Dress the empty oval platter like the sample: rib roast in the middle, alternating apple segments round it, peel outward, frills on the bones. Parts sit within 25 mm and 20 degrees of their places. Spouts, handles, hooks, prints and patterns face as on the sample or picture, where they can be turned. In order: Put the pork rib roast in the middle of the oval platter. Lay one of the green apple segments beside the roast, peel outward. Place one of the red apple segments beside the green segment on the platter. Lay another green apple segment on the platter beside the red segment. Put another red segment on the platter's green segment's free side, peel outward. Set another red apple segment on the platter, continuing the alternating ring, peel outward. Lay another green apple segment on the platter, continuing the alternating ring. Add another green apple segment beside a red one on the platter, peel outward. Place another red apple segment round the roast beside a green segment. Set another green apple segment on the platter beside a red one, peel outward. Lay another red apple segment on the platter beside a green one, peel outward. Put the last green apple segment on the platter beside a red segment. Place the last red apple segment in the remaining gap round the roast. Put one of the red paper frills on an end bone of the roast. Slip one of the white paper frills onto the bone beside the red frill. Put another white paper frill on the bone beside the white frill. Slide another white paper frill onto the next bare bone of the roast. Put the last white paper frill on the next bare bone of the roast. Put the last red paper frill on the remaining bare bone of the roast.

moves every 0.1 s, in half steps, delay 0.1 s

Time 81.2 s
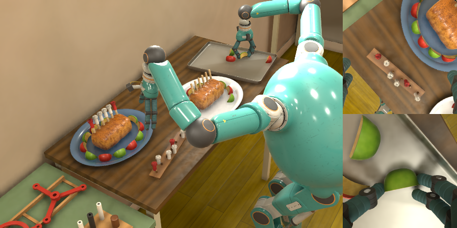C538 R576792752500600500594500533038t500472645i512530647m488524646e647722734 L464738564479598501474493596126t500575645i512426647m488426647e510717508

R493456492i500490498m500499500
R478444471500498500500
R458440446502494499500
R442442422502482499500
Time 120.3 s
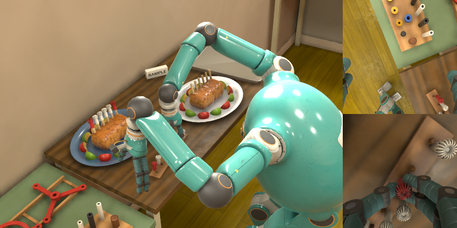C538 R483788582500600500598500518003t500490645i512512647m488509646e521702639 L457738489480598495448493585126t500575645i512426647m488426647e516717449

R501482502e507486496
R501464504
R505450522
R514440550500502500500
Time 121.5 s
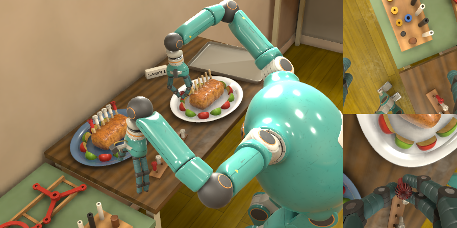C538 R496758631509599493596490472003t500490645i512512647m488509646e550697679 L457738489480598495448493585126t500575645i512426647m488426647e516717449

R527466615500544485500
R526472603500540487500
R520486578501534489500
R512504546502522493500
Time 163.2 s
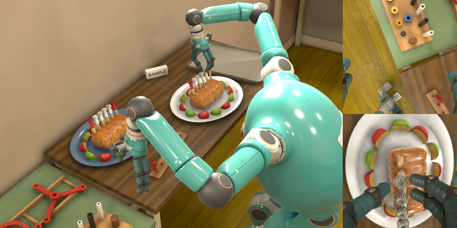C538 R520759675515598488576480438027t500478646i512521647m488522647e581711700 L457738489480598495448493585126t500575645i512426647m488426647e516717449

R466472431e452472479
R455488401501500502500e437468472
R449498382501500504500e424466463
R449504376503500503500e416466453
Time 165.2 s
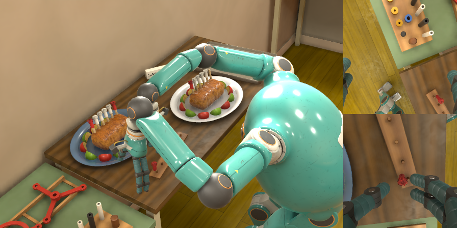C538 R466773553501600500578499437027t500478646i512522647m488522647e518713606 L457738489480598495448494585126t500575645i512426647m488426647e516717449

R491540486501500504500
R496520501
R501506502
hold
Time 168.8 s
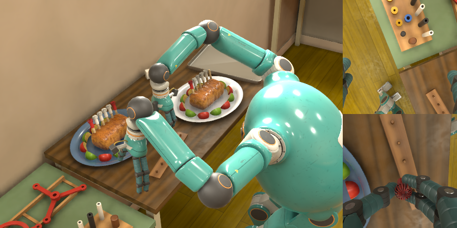C538 R480763585502600497578496437003t500490645i512511646m488509646e525697643 L457738489480598495448493585126t500575645i512426647m488426647e516717449

R552474620496500493500
R549478619496500493500e562490604
R549480619498500492500
R551480618498500494500
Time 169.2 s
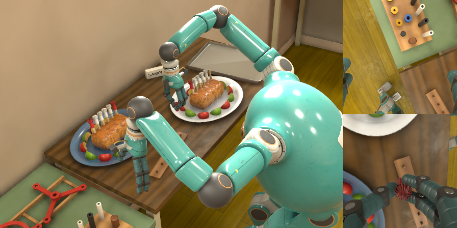C538 R491758610507600494577491437003t500490645i512511646m488509646e539695667 L457738489480598495448493585126t500575645i512426647m488426647e516716449

R551484618496500495500
R549484619496500493500
R550484621498500492500e582518569
R551484618498500494500
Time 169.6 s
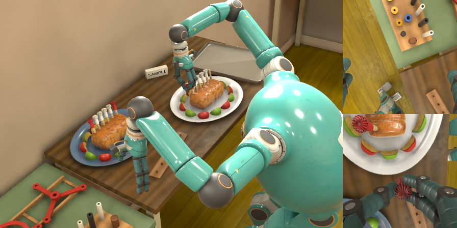C538 R503755636510599491577486438003t500490645i512511646m488509646e556699685 L457738489480598495448493585126t500575645i512426647m488426647e516717449

R551484618496500495500
R551488618496500495500
R552490620498500494500
R549492617498498494500e568526529
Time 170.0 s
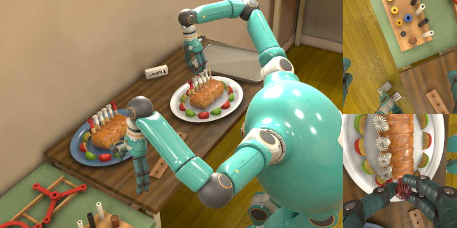C538 R514752662514598488576482438003t500490645i512511646m488509646e574706696 L457738489480598495448493585126t500575645i512426647m488426647e516717449

R545496603
R537500587
R524510557
R511514530
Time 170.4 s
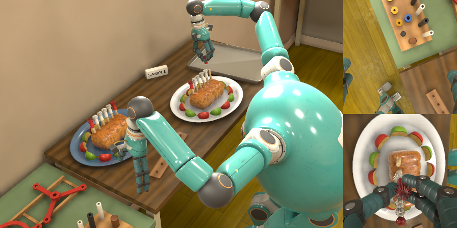C538 R523753681515598487576480439003t500490645i512511646m488509646e585711700 L457738489480598495448493585126t500575645i512426647m488426647e516716448

R504510511
hold
R500502500
Rm500499500
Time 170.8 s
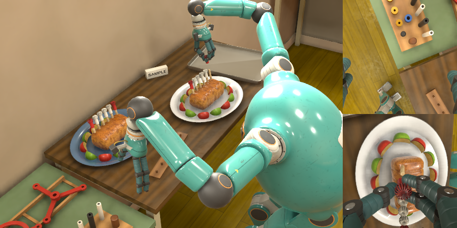C538 R523754682515598487577480439003t500490645i512511646m488509646e586712701 L457738489480598495448493585126t500575645i512426647m488426647e516716449

hold
hold
R500504500500502500500
R500512500500504500500t500503499i500497499
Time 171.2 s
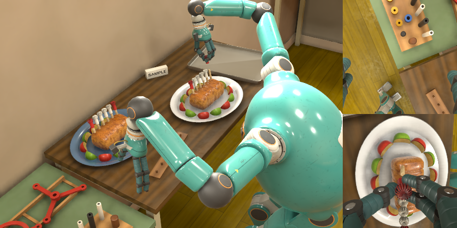C538 R523754682515598487576480438004t500490645i512511646m488510647e586712701 L457738489480598495448493585126t500575645i512426647m488426647e516716449

R502522499
R503528497500502500500
R507530496
R507530496
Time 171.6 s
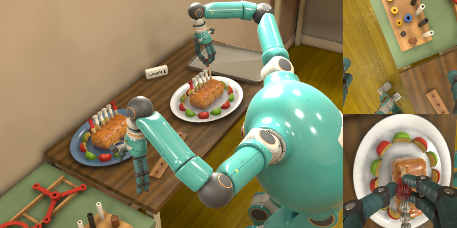C538 R524760682515598487575480437004t500490645i512511646m488510647e587714702 L457738489480598495448493585126t500575645i512426647m488426647e516716449

R506530494
R505528494
R503524497
R502514499t500502499i500498499m500499500
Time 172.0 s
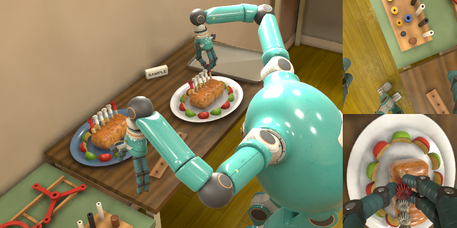C538 R525766681515598487575480437004t500490645i512511646m488510647e589715702 L457738489480598495448493585126t500575645i512426647m488426647e516716449

R502506499t500501500i500499500
Rt500499500i500501500m500501500
Rt500498500i500502500m500502500
Rt500496500i500504500m500504500
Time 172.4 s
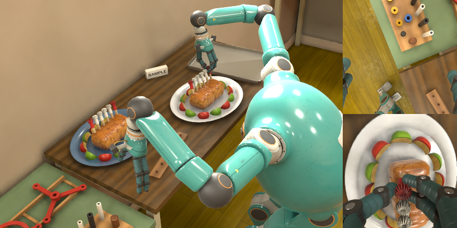C538 R526767681515598487575480437006t500488645i512512647m488511647e589716702 L457738489480598495448493585126t500575645i512426647m488426647e516716449

Rt500495500i500505500m500505500
Rt500495500i500505500m500505500
Ri500502500
Rt500498500i500501500
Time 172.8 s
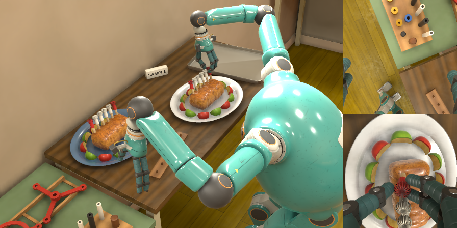C538 R526767681515598487575480437016t500483645i512517647m488516647e589716702 L457738489480598495448493585126t500575645i512426647m488426647e516716449

hold
hold
hold
R498490501t500495500i500505500m500504500
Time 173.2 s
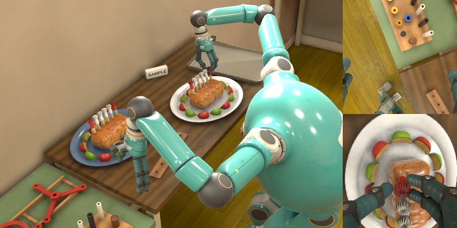C538 R526767681515598487575480437018t500482646i512517647m488517647e589716702 L457738489480598495448493585126t500575645i512426647m488426647e516716449

R495478504
R494456506501500502500
R494436508503500503500t500497500i500503500m500503500
R501420510507500508500t500490500i500510500m500511500
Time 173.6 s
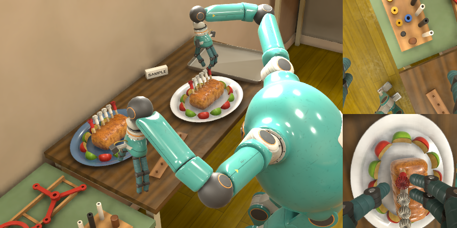C538 R524757682514598488575482437027t500477646i512522647m488521647e588714702 L457738489480598495448493585126t500575645i512426647m488426647e516716449

R509414514510500513500t500482500i500518500m500519500
R517410522513500515500t500476500i500524500m500524500
R520420525513500515500
R514456519510500512500m500511499
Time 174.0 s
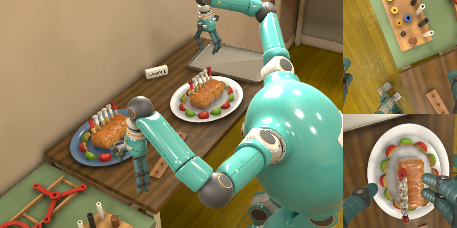C538 R527739686503600497576496436072t500454646i512544647m488544647e591712701 L457738489480598495448493585126t500575645i512426647m488426647e516716449

R507494510506500506500
hold
R501504502
R500502500
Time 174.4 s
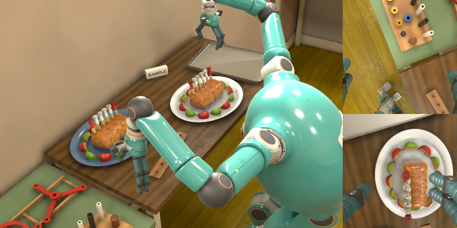C538 R528738688500600499577500436080t500451646i512547647m488548647e593713701 L457738489480598495448493585126t500575645i512426647m488426647e516716449

hold
hold
hold
hold
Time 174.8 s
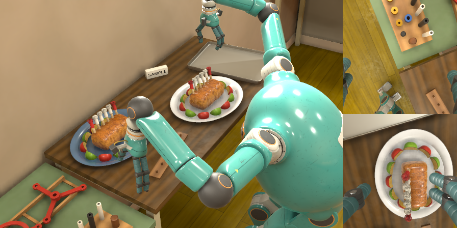C538 R528738688500600499576499436080t500451646i512548647m488548646e593713701 L457738489480598495448493585126t500575645i512426647m488426647e516716449

hold
hold
hold
hold
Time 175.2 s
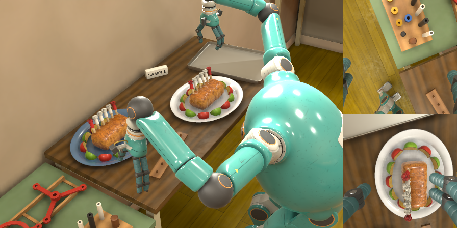C538 R528738688500600499576499436080t500451646i512548647m488548646e593713701 L457738489480598495448493585126t500575645i512426647m488426647e516716449

done
